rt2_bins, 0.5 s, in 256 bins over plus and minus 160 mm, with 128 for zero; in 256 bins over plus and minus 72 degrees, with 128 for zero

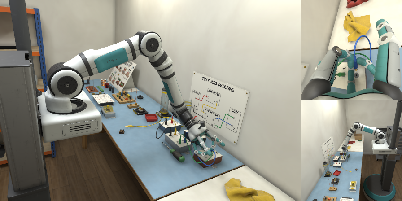R 663 -223 93, 21 -82 -52, -36 43 -83, 5, tips 0 -2 132, 89 -29 145, 13 16 130, -7 5 131, -89 -29 145. Base. Camera -39 -802 665, 47 80 -36, 87 -48 7

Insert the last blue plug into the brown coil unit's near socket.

0 128 130 123 128 128 128 253 128 128 128 128 128 128 128 128 128 128 128 128 128 128 128 128 128 128
